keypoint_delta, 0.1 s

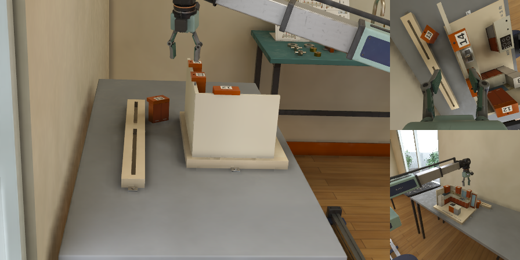R -5 484 1818, 4 99 16, 96 0 -27, 61. Camera 717, 2 37 93, 100 -5 0

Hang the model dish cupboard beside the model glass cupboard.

R474504551509502502496502470
